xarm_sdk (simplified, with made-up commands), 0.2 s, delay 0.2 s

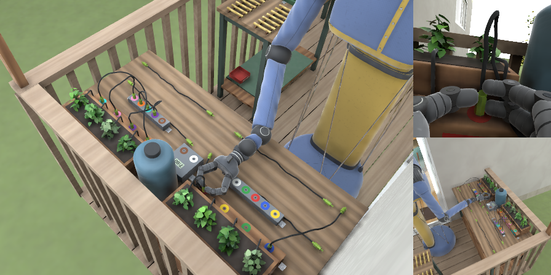R 911 -145 907, 100 0 -2, 1 -100 7, 5, tips 0 -16 158, 15 9 160, -15 14 160. Base. Camera 1377 341 2195, -41 -41 -81, -70 71 0
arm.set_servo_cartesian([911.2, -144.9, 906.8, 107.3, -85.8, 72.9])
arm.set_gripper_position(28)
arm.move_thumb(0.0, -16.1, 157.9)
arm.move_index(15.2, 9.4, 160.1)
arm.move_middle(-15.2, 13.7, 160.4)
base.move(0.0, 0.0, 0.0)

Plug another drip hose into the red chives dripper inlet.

arm.set_servo_cartesian([910.3, -145.5, 905.3, 108.3, -86.8, 71.9])
arm.set_gripper_position(148)
arm.move_thumb(0.0, -26.0, 159.9)
arm.move_index(15.2, 24.9, 160.4)
arm.move_middle(-15.2, 23.8, 160.3)
base.move(-0.1, 0.0, 0.0)
